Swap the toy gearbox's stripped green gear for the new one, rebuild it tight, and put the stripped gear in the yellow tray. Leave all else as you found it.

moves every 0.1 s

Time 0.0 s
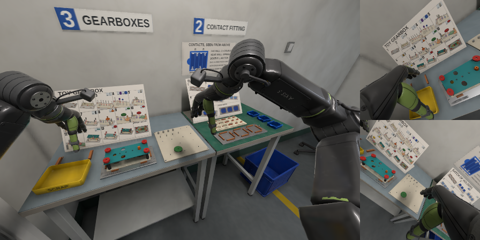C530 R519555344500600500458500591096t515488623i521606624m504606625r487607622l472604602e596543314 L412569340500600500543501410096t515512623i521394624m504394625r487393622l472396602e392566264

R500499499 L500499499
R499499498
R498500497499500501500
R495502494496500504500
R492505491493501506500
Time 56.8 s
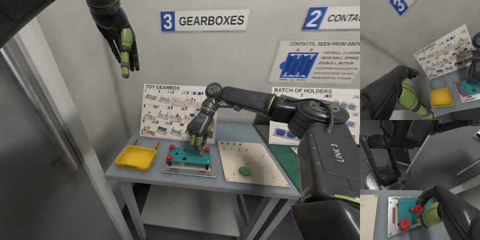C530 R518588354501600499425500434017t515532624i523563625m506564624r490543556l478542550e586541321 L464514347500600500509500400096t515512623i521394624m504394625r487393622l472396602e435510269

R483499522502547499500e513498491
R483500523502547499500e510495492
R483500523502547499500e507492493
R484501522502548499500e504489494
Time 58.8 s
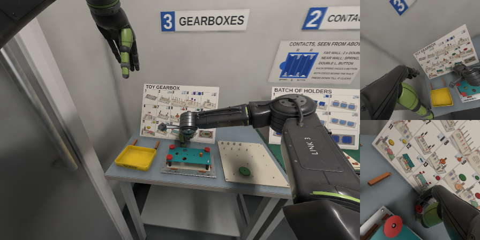C530 R502609379500600500495500600017t515532624i523563625m506564624r490543556l478542550e573540327 L464514348500600500509500400096t515512623i521394624m504394625r487393622l472396602e435510269

hold
Rt501514496
Rt500506498i500497499m500497499
Rt500499500i500501500m500501500
Rt500498500i500503500m500503500
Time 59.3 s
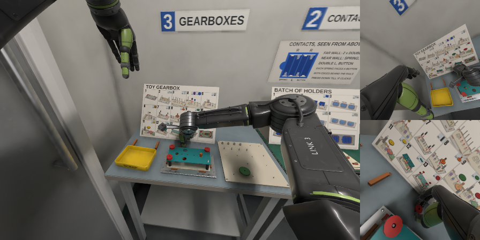C530 R502609379500600500495500600018t514531624i523563624m506565624r490543556l478542550e573540327 L464514348500600500509500400096t515512623i521394624m504394625r487393622l472396602e436510269

Rt500496500i500505500m500504500
Rt500496500m500504500
Rt500496500
Rt500496500i500503500m500501500
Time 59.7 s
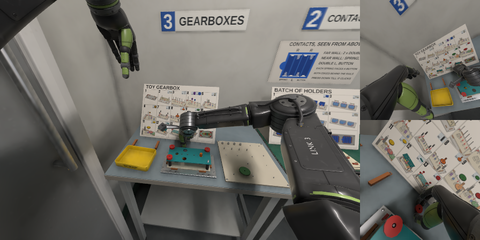C530 R502609379500600500495500600025t514528623i523567624m506569624r490543556l478542550e573540327 L464514348500600500509500400096t515512623i521394624m504394625r487393622l472396602e436510269

Ri500503501m500499500
Ri500503501m500499500
Rt500498501i500503501
R500499499t500500501
Rt500501500i500503501
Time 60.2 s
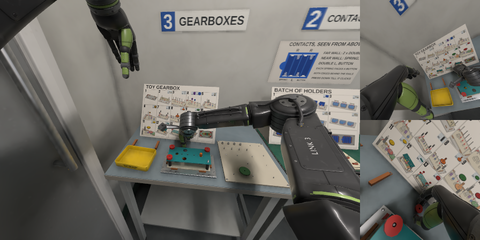C530 R502608379500600500495500600028t514526624i523569625m506568624r490543556l478542550e573540327 L464514348500600500509500400096t515512623i521394624m504394625r487393622l472396602e436510269

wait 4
R500499499
R500498499
hold
hold
R499489499
R499480499i500501500
